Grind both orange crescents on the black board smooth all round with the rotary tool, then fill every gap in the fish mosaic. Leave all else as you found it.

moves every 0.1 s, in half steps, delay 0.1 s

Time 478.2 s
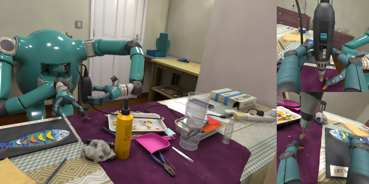C519 R434605450549531419424468443126t500425646i512574647m488574647e346613463 L452579446413509452451476584039t500528645i512471647m488472646e498533538

hold
hold
L492498501
L484498501
L473498501
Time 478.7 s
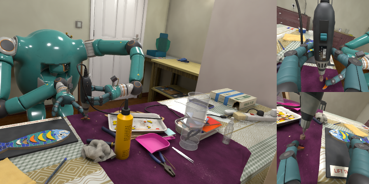C519 R434605450549531419424468443126t500425646i512574647m488574647e346613463 L451579447413509452451476584039t500528645i512471647m488472646e498533538

L466500501
L465500503
L473502507
L485504511
L494508515
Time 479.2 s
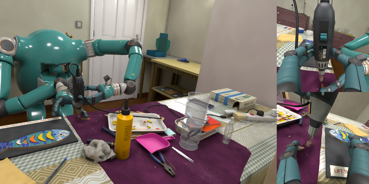C519 R434605450549531419424468443126t500425645i512574647m488574647e346613463 L443579448413509452451476584039t500528645i512471647m488472646e498532538

L501508516
L504508518e503496508
L504506511
Rt500494498 L505502503
L506502498
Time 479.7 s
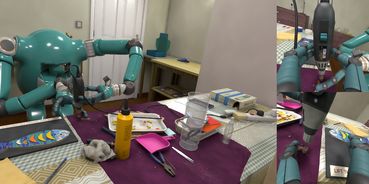C519 R434605450549531419424468443126t500425646i512574647m488574647e346613463 L443581452413509452451476584039t500528645i512471647m488472646e499532541

L506500498
Rt500494497 L505500496
hold
Rt500496497
hold
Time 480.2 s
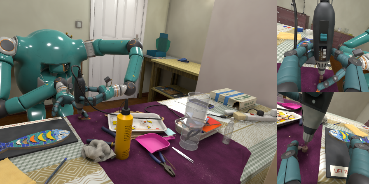C519 R434605450549531419424469443126t500424645i512574647m488574647e346613463 L444581451413509452451476584039t500528645i512471647m488472646e499533540

hold
hold
Rt500497499
Rt500498499 L502498499
hold
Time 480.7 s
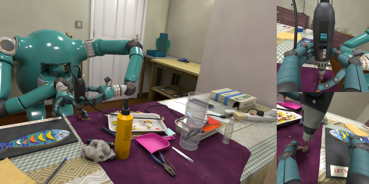C519 R434605450549531419424469442126t500423644i512574647m488574647e346613463 L444581451413509452451476584039t500528645i512471647m488472646e499533540

hold
Rt500498500
Rt500499500
hold
hold
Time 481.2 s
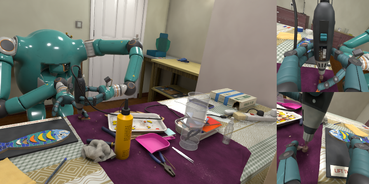C519 R434605450549531419425469442126t500424645i512574647m488574647e346613463 L444581451413509452451476584039t500528645i512471647m488472646e499533540

L501498502
hold
hold
hold
L502500499
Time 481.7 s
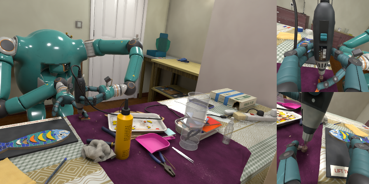C519 R434605450549531419425469442126t500425645i512574647m488574647e346613463 L444581452413509452451476584039t500528645i512471647m488472646e499532541

hold
Rt500498500
hold
hold
Rt500498499
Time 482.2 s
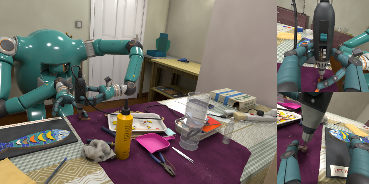C519 R434605450549531419425469442126t500425646i512574647m488574647e346613463 L444581452413509452451476584039t500528645i512471647m488472646e499533541

L501498502
hold
hold
Rt500497498 L502500499
hold
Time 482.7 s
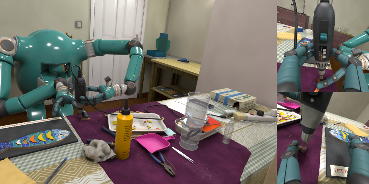C519 R434605450549531419425469442126t500425646i512574647m488574647e346613463 L444581452413509452451476584039t500528645i512471647m488472646e499532541

hold
hold
L502498499
hold
hold
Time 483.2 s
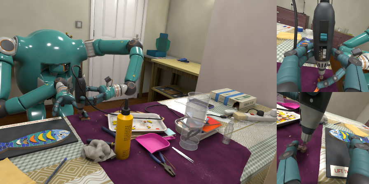C519 R434605450549531419425469442126t500425645i512574647m488574647e346613463 L444581452413509452451476584039t500528645i512471647m488472646e499532541

hold
hold
Rt500497499
hold
hold
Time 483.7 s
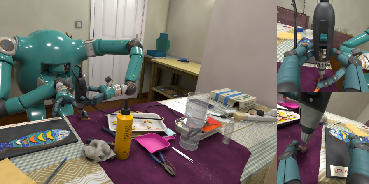C519 R434605450549531419425469442126t500425645i512574647m488574647e346613463 L445581452413509452451476584039t500528645i512471647m488472646e499532541

hold
hold
hold
hold
hold
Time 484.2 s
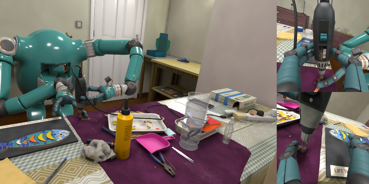C519 R434605450549531419425469442126t500425645i512574647m488574647e346613463 L445581452413509452451476584039t500528645i512471647m488472646e499532541

hold
L502500499
hold
hold
hold
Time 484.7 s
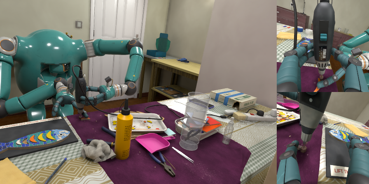C519 R434605450549531419425469442126t500425645i512574647m488574647e346613463 L445581452413509452451476584039t500528645i512471647m488472646e499533541

L501498502
hold
hold
L502500499
hold
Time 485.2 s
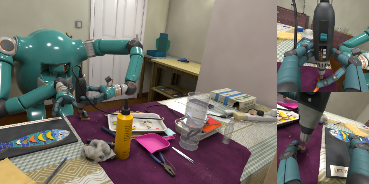C519 R434605450549531419425469442126t500425646i512574647m488574647e346613463 L445581453413509452451476584039t500528645i512471647m488472646e499532541

hold
L502498499
hold
hold
L503500501
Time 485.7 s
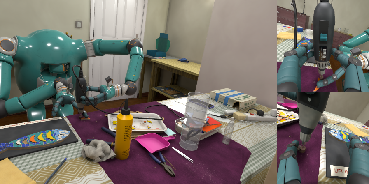C519 R434605450549531419425469442126t500425645i512574647m488574647e346613463 L445581453413509452451476584039t500528645i512471647m488472646e499532541

Rt500496499
hold
Rt500496498
hold
hold
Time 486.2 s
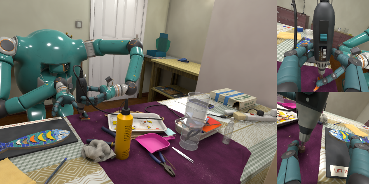C519 R434605450549531419425469442126t500425646i512574647m488574647e346613463 L445582453413509452451476584039t500528645i512471647m488472646e499532542

hold
hold
hold
hold
hold
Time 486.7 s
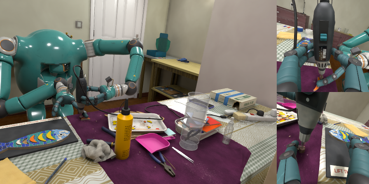C519 R434605450549531419425469442126t500425645i512574647m488574647e346613463 L445582453413509452451476584039t500528645i512471647m488472646e499532542

hold
hold
L499498498
hold
hold
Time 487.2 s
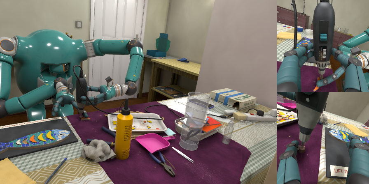C519 R434605450549531419425469442126t500425645i512574647m488574647e346613463 L445582453413509452451476584039t500528645i512471647m488472646e499532542

hold
hold
hold
L499498498
hold
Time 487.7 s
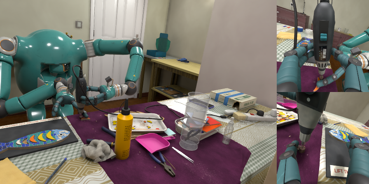C519 R434605450549531419425469442126t500425645i512574647m488574647e346613463 L445581453413509452451476584039t500528645i512471647m488472646e499532542

hold
L501500497
hold
L499500498
L499498498
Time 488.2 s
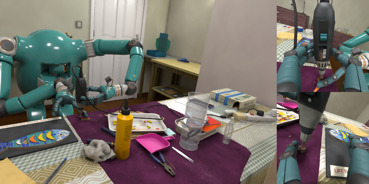C519 R434605450549531419425469442126t500425645i512574647m488574647e346613463 L445581452413509452451476584039t500528645i512471647m488472646e499533541

hold
hold
hold
L499500498
hold
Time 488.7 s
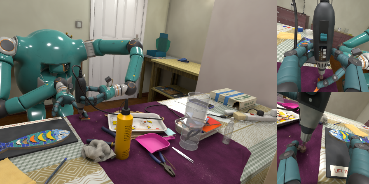C519 R434605450549531419425469442126t500425645i512574647m488574647e346613463 L445581452413509452451476584039t500528645i512471647m488472646e499532541

hold
L501498497
hold
L499498498
Rt500497499
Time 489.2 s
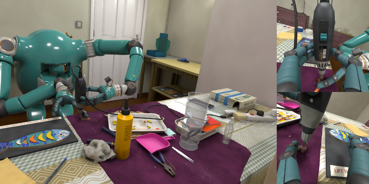C519 R434605450549531419425469442126t500425645i512574647m488574647e346613463 L444581452413509452451476584039t500528645i512471647m488472646e499533541

hold
hold
hold
hold
hold
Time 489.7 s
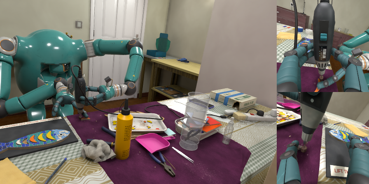C519 R434605450549531419425469442126t500425646i512574647m488574647e346613463 L444581452413509452451476584039t500528645i512471647m488472646e499533541

L499500498
L496498499
L495496497
L494494496
L495494491
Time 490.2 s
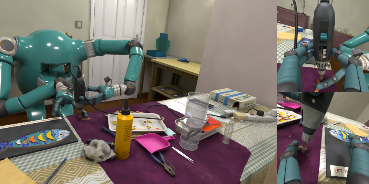C519 R434605450549531419425469442126t500425646i512574647m488574647e346613463 L444581452413509452451476584039t500528645i512471647m488472646e499532541

L496492487
L499490484
Rt500496498 L499490484
L497492486
L499494490
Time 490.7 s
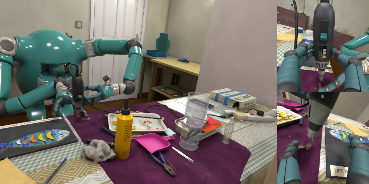C519 R434605450549531419425469442126t500425646i512574647m488574647e346613463 L443579449413509452451476584039t500528645i512471647m488472646e498532539

hold
L499498498
hold
hold
hold
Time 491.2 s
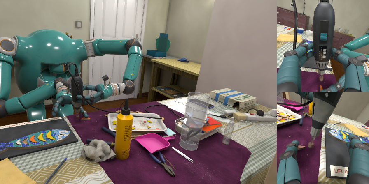C519 R434605450549531419425469442126t500425645i512574647m488574647e346613463 L442579447413509452451476584039t500528645i512471647m488472646e497532538

hold
hold
hold
Rt500497499
hold
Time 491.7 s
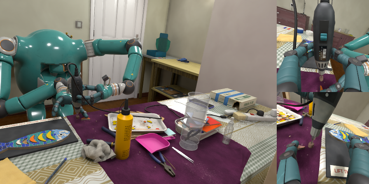C519 R434605450549531419425469442126t500425645i512574647m488574647e346613463 L442579447413509452451476584039t500528645i512471647m488472646e497532538

hold
hold
Rt500497498
hold
hold
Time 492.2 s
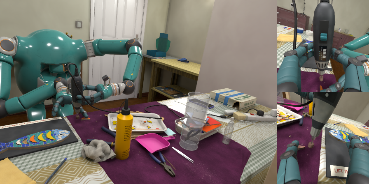C519 R434605450549531419425469442126t500425646i512574647m488574647e346613463 L442579447413509452451476584039t500528645i512471647m488472646e497532538

hold
hold
hold
Rt500498500
Rt500499500
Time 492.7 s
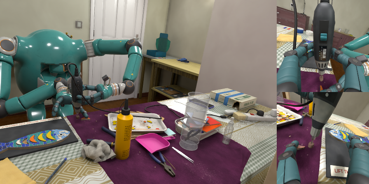C519 R434605450549531419425469442126t500425645i512574647m488574647e346613463 L442579447413509452451476584039t500528645i512471647m488472646e497532538

hold
Rt500499500
hold
hold
hold
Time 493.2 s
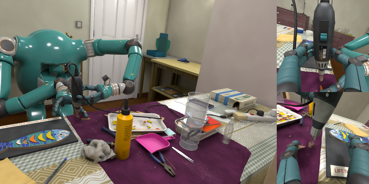C519 R434605450549531419425469442126t500426646i512574647m488574647e346613463 L442579447413509452451476584039t500528645i512471647m488472646e497532538

hold
Rt500498499
hold
hold
hold
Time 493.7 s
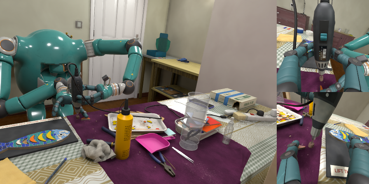C519 R434605450549531419425469442126t500426646i512574647m488574647e346613463 L442579447413509452451476584039t500528645i512471647m488472646e497532538

Rt500498499
hold
hold
Rt500497499
hold
